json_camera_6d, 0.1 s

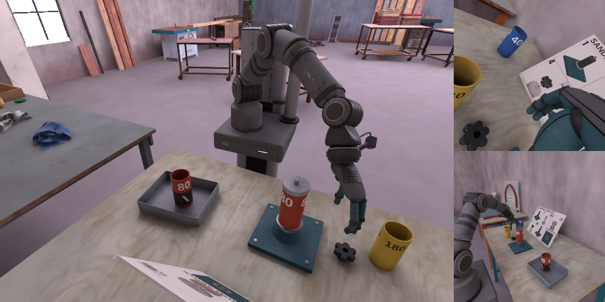R 255 136 512, 1 84 54, -3 54 -84, 68, tips 13 -1 105, 17 79 105, 4 80 105. Base. Camera 532, -1 -84 -54
{"arm": {"position": [0.255, 0.136, 0.512], "rotation": [1.000, 0.009, -0.024, -0.025, 0.545, -0.838], "gripper": 0.068, "thumb": [0.013, -0.001, 0.105], "index": [0.017, 0.079, 0.105], "middle": [0.004, 0.080, 0.105]}, "base": [0.000, 0.000, 0.000]}

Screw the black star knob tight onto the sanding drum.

{"arm": {"position": [0.276, 0.186, 0.531], "rotation": [0.998, 0.022, -0.050, -0.054, 0.538, -0.841], "gripper": 0.068, "thumb": [0.013, -0.001, 0.105], "index": [0.017, 0.079, 0.105], "middle": [0.004, 0.080, 0.105]}, "base": [0.000, 0.000, 0.000]}
